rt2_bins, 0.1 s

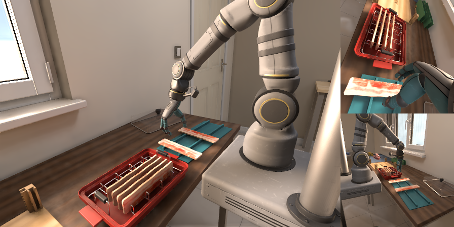R 366 35 116, -20 -30 -93, 54 76 -36, 53, tips 13 7 105, 18 72 106, 3 72 106. Base. Camera -16 537 410, 60 -73 -34, -78 -62 -3

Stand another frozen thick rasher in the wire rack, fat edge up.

0 128 109 125 121 131 146 89 128 128 128 128 128 128 128 128 128 128 128 128
